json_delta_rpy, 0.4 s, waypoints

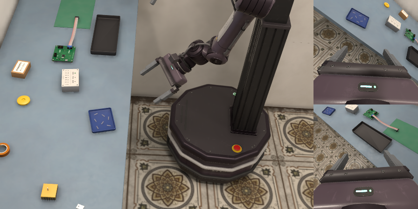R 430 -4 133, 45 60 -66, 77 -63 -4, 110. L 348 451 70, 73 23 -64, 49 -83 27, 110. Camera 297 1601 1187, 1 -69 -72, -99 -9 7

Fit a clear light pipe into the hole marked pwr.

{"right": {"position": {"x": 0.1, "y": -0.1, "z": -0.3}, "rotation": {"roll": 0.1, "pitch": -0.1, "yaw": 0.0}}, "left": {"position": {"x": 108.7, "y": 96.6, "z": -7.5}, "rotation": {"roll": 15.4, "pitch": 3.3, "yaw": 9.6}}}
